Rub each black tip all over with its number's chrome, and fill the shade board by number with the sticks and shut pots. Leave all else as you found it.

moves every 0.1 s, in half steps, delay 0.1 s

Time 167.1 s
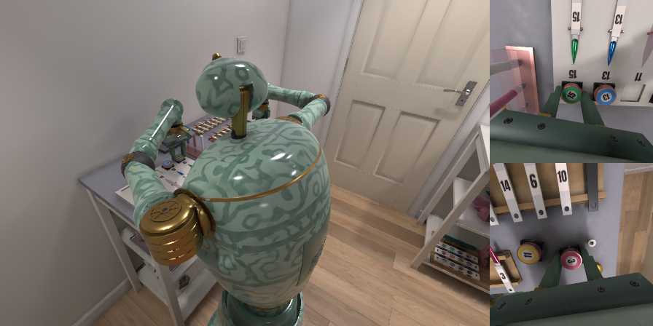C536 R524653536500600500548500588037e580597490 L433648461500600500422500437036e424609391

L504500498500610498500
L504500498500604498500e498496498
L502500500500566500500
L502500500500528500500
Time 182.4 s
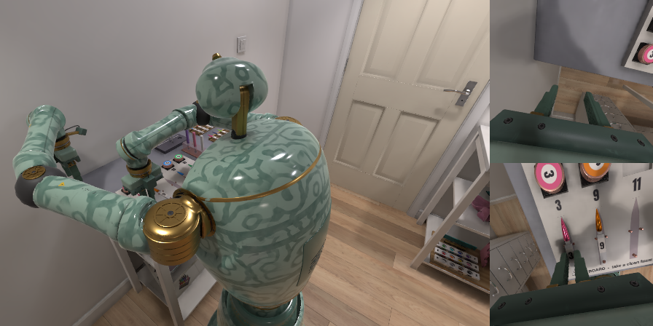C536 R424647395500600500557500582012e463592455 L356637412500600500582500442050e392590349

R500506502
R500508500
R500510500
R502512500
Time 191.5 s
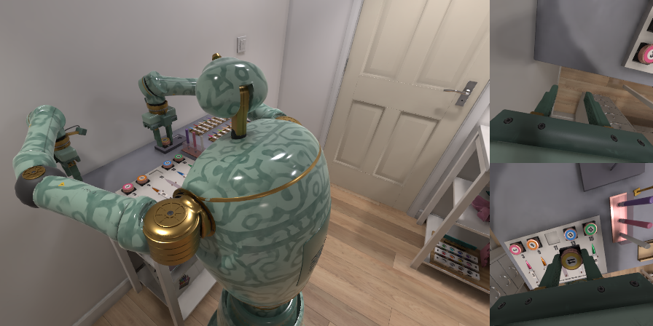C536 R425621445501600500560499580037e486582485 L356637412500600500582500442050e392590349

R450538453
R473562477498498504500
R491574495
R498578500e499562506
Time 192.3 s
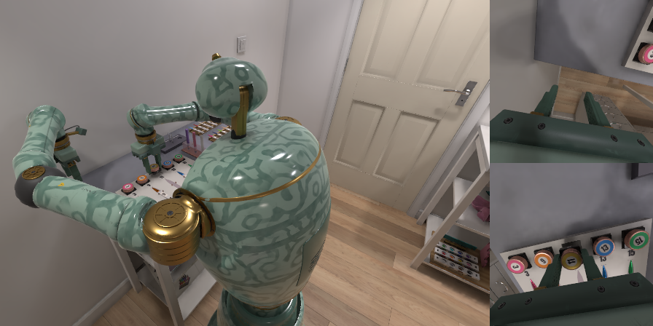C536 R416646436500600500557500582037e475599476 L356637412500600500582500442050e392590349

hold
hold
R502504502
R503510506
R502512504
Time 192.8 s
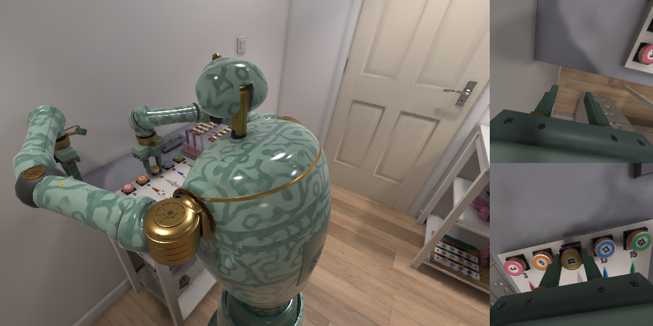C536 R416646436500600500557500582037e476601476 L356637412500600500582500442050e392590349

R500510500
R500510500
R502508500
R502506500
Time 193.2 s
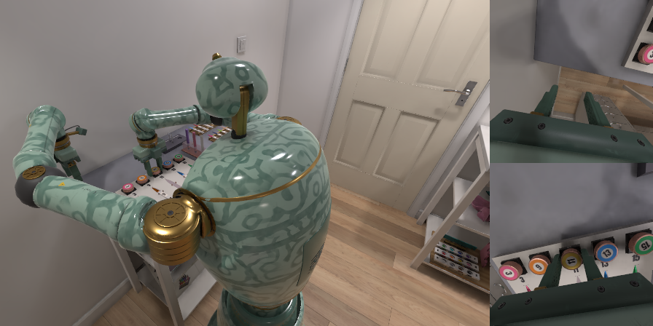C536 R416649437500600500557500582037e476603476 L356637412500600500582500442050e392590349

hold
hold
R500500500500500500510
hold
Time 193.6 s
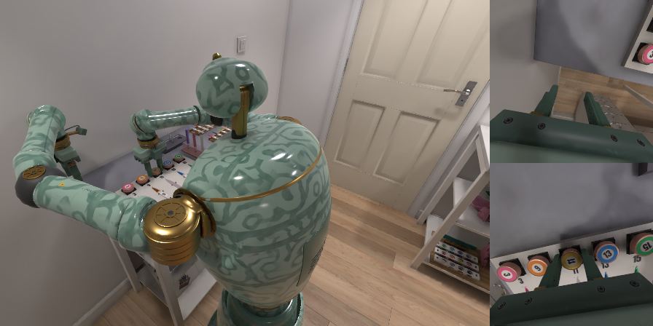C536 R416650437500600500557500582037e476603476 L356637412500600500582500442050e392590349

hold
hold
R502484498
R502460500
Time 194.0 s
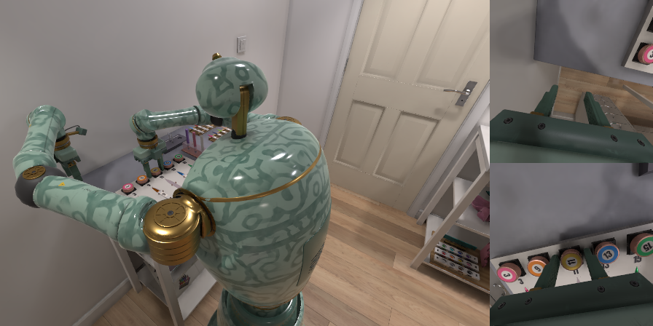C536 R416650437500600500557500582047e476603476 L356637412500600500582500442050e392590349

R518452498
R544464495
R569482504500500500480
R589496518500500498500e554498552
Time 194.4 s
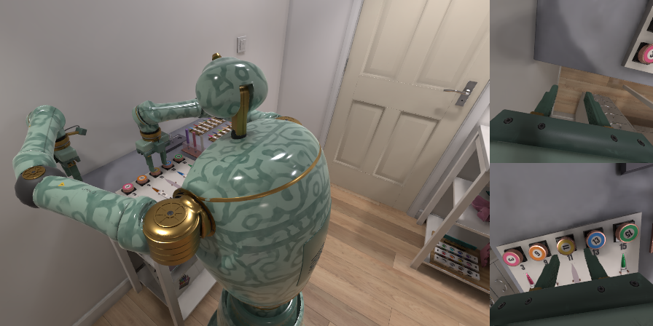C536 R422641437499600500557500582047e478597479 L356637412500600500582500442050e392590349

R595502535
R592502550
R591500560
R590498562e594504550
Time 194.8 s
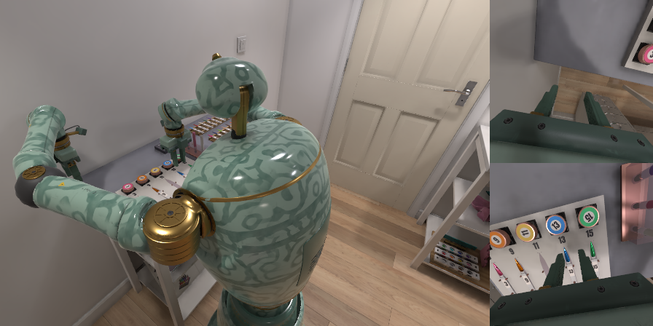C536 R441642445499600500557501582027e493596491 L356637412500600500582500442050e392590349

R588498562
R590500562
R590500562
R588500562
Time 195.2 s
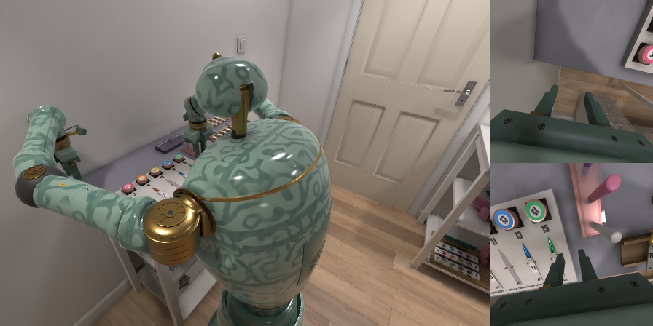C536 R460641459499600500557501582027e514597501 L356637412500600500582500442050e392590349

R590498562
R590498562
R588498562
R590500562
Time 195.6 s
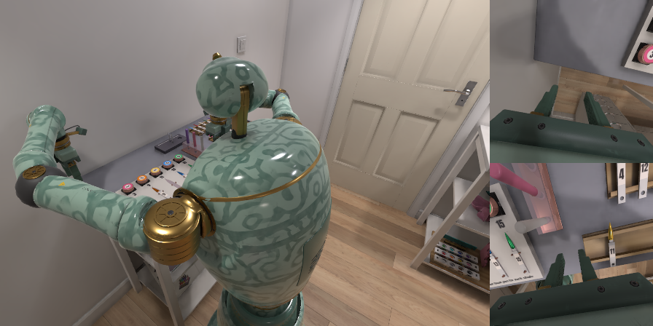C536 R479641472500600500557500582027e540597504 L356637412500600500582500442050e392590349

R581504557500500500500
R566510545
R542512529
R518506514
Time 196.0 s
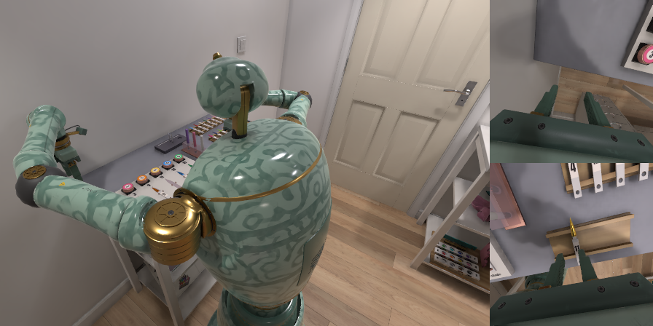C536 R494643483499600499557501582027e563596499 L356636412500600500582500442050e392590349

hold
R502500500
hold
hold
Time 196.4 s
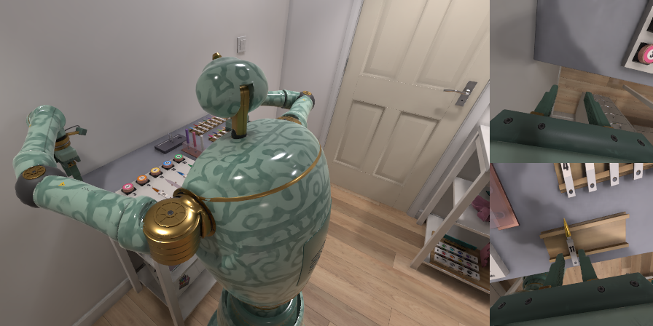C536 R495643484500600500557500582027e566596498 L356637412500600500582500442050e392590349

hold
R502518500500498500497
R502536500500498500497
R502538500
R502528498
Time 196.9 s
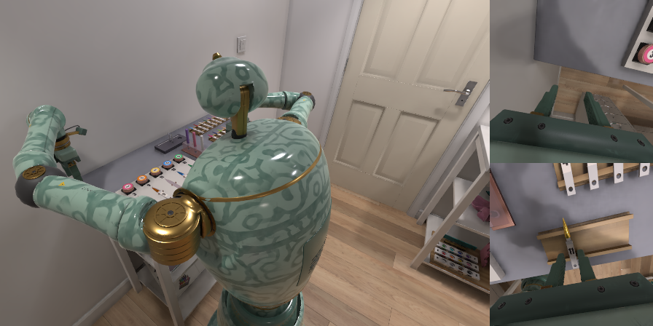C536 R495647484500600500557500582024e566597498 L356637412500600500582500442050e392590349

hold
R502502498
hold
R500500500500498500476
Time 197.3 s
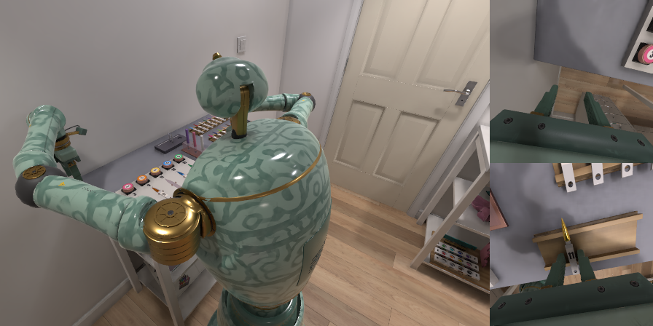C536 R495651484500600500557500582024e567598498 L356637412500600500582500442050e392590349

hold
hold
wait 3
R502484500
R502468496
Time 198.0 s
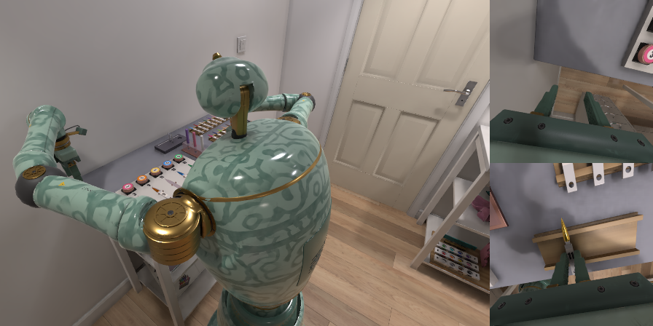C536 R495651484500600500556500583012e566598498 L356637412500600500582500442050e392590349

R500452482
R496448462
R487470435
R472494415
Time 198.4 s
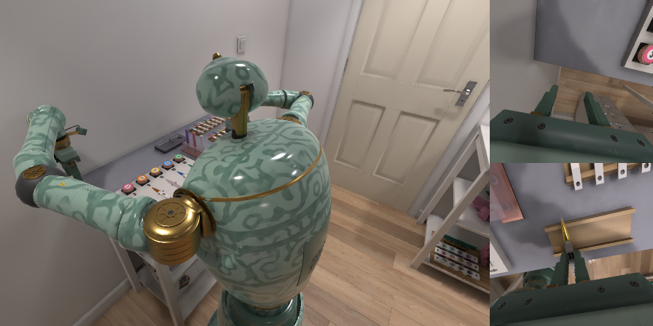C536 R495641478500600500556500583012e565596498 L356637412500600500582500442050e392590349

R452502413
R435500421500502500500
R427500422
R423500424
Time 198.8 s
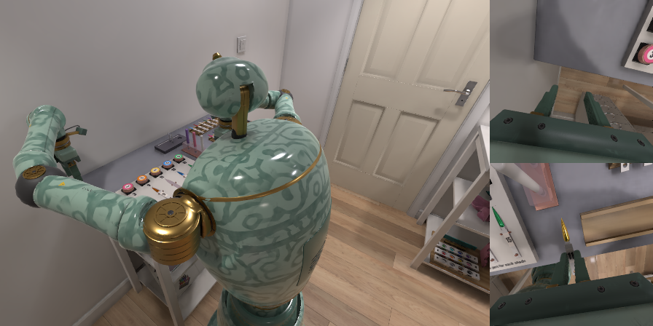C536 R483642461500600501557499582012e544597504 L356637412500600500582500442050e392590349

R423500424498500500500
R425500426e374500476
R423500424e380502468
R423498426e388498456
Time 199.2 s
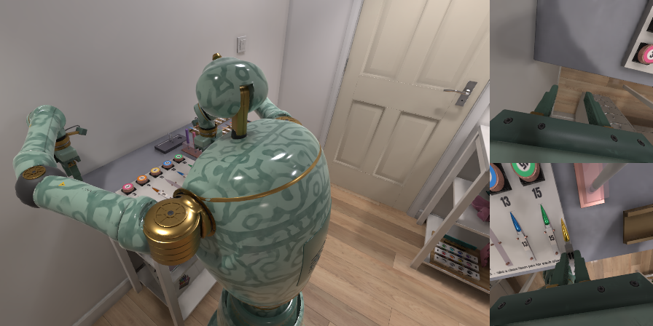C536 R467642445501600500557499582012e514596501 L356637412500600500582500442050e392590349

R423498424e396496450
R425500424e403498443
R423502424e410500438
R428506430e422506438
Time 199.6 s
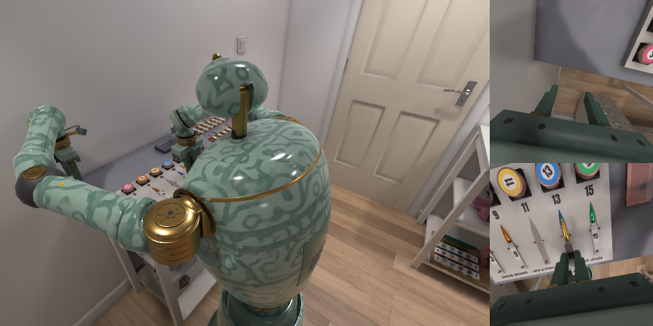C536 R451642429501600500556499583012e491595490 L356637412500600500582500442050e392590349

R448524450e448522454
R473540473e475536475
R489530489
R498512498
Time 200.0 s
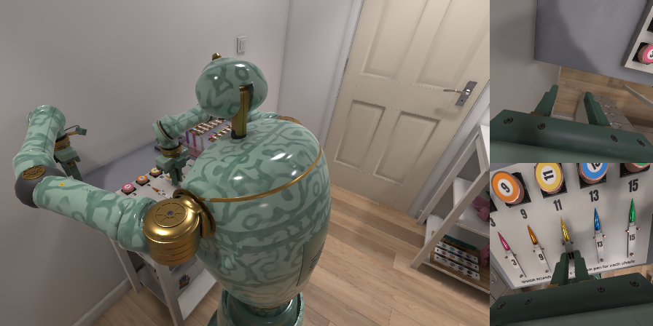C536 R441647419501600500557500582012e479598480 L356637412500600500582500442050e392590349

hold
hold
R500502500500502500500
R498506500
R498508500
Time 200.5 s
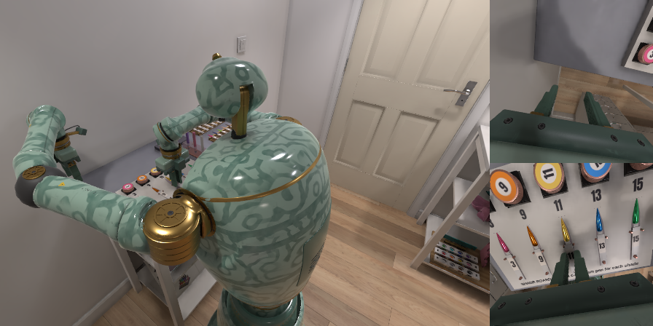C536 R441648419500600500557500582012e479600480 L356637412500600500582500442050e392590349

R500508498
R502510498
R502510500
hold
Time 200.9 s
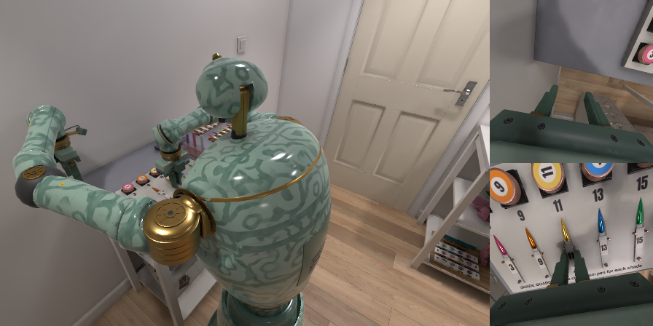C536 R441650419500600500557500582012e479601480 L356637412500600500582500442050e392590349

R500504500
hold
hold
R500504500500500500512
hold
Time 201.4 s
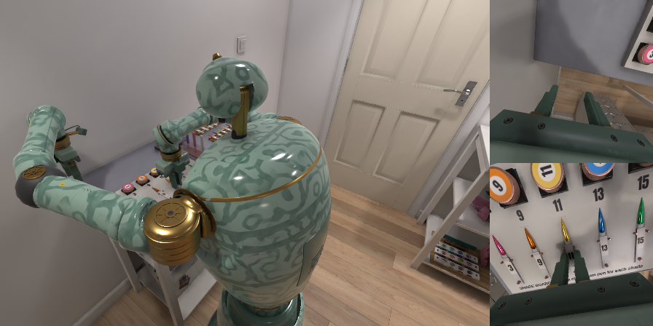C536 R441650419500600500557500582013e479601480 L356637412500600500582500442050e392590349

L500498500
hold
R502494502
R502476502
R504452502
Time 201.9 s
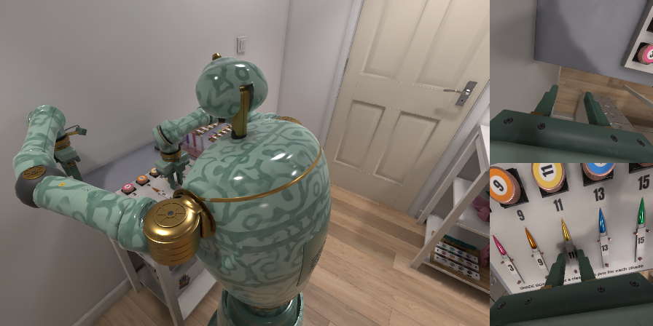C536 R441650419500600500557500582024e479601480 L356637412500600500582500442050e392590349

R511432505e507450507
R521418512500500500536e518438514
R534414518e528432519
R539418522e535434520
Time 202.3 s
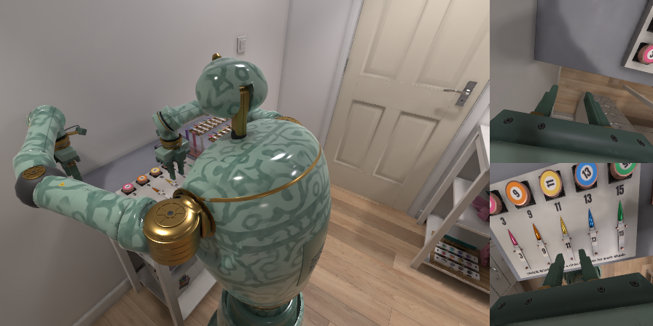C536 R443637421500600500557500582044e481590482 L356637412500600500582500442050e392590349

R534428518e534440516
R524450513e523462509
R513476505e510482503
R504494502
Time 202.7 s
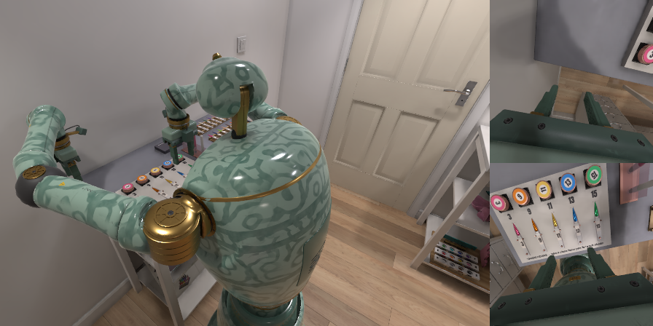C536 R450622425499600500557500582060e487579485 L356636412500600500582500442050e392590349

hold
hold
hold
hold
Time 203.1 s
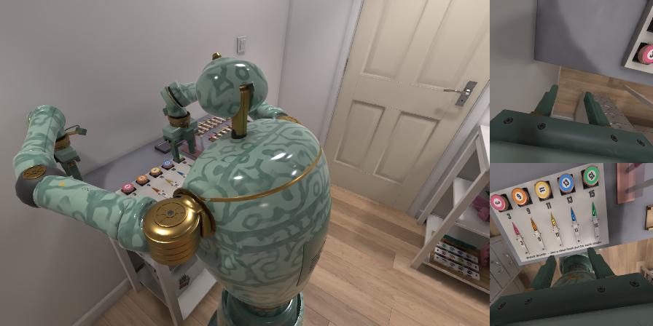C536 R450621425500600500557500582060e488578485 L356637412500600500582500442050e392590349

hold
hold
hold
hold
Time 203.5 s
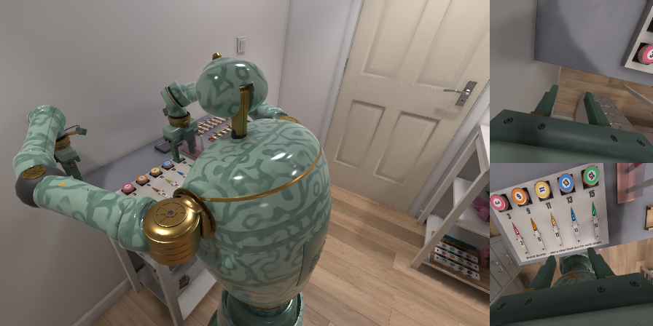C536 R450621425500600500557500582060e488578485 L356637412500600500582500442050e392590349

hold
hold
hold
hold
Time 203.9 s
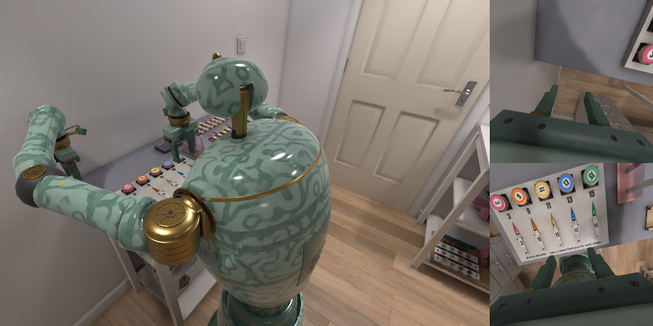C536 R450621425500600500557500582060e488578485 L356637412500600500582500442050e392590349

done
